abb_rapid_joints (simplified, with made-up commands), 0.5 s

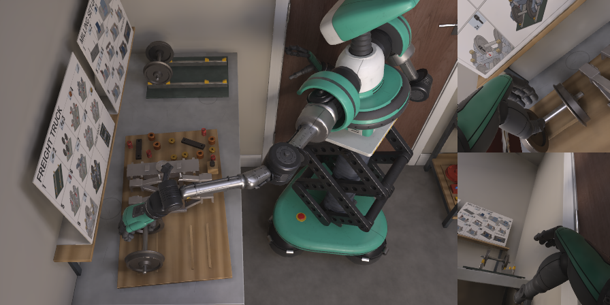R joints -33 15 -3 129 -23 40 53, 363 -97 36, 70 69 -15, 29 -9 95, 96, tips 15 -12 123, 21 106 124, 4 106 125, -13 107 122, -28 104 102. L joints 77 100 -53 42 96 -67 -22, 283 851 149, 0 0 -100, -80 -60 0, 36, tips 15 -22 125, 21 -72 125, 4 -72 125, -13 -73 121, -28 -75 109. Torso joints 197. Base. Camera -288 1189 1299, 37 -48 -79, -80 -60 -1
T_ROB_R: MoveAbsJ [-33.2,15.5,-3.3,128.7,-22.7,39.7,52.9], v10, fine, tool0;
T_ROB_R: g_MoveTo 96.0;
T_ROB_R: Set_thumb [14.9,-12.1,123.0];
T_ROB_R: Set_index [21.1,105.7,124.2];
T_ROB_R: Set_middle [4.0,106.4,125.3];
T_ROB_R: Set_ring [-12.5,106.7,121.6];
T_ROB_R: Set_little [-28.1,104.4,102.2];
T_ROB_L: MoveAbsJ [76.9,100.3,-53.2,42.1,96.2,-67.5,-22.1], v10, fine, tool0;
T_ROB_L: g_MoveTo 35.6;
T_ROB_L: Set_thumb [14.8,-21.8,124.5];
T_ROB_L: Set_index [21.0,-72.4,125.2];
T_ROB_L: Set_middle [4.1,-72.5,125.2];
T_ROB_L: Set_ring [-12.9,-72.7,121.4];
T_ROB_L: Set_little [-27.9,-75.0,109.0];
Set_torso [197.4];
Set_base [0.0,0.0,0.0];

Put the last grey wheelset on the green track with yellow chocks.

T_ROB_R: Set_thumb [14.9,-12.0,123.1];
T_ROB_R: Set_index [21.1,105.6,124.3];
T_ROB_R: Set_middle [3.9,106.3,125.3];
T_ROB_R: Set_ring [-12.6,106.7,121.6];
T_ROB_R: Set_little [-28.1,104.3,102.2];
T_ROB_L: MoveAbsJ [78.7,102.9,-71.2,46.1,108.9,-56.7,-23.1], v150, fine, tool0;
T_ROB_L: g_MoveTo 35.7;
T_ROB_L: Set_thumb [14.7,-21.9,124.5];
T_ROB_L: Set_middle [4.1,-73.1,125.3];
T_ROB_L: Set_ring [-12.9,-71.9,121.3];
T_ROB_L: Set_little [-27.8,-75.1,109.0];
Set_base [0.0,-0.1,0.0];
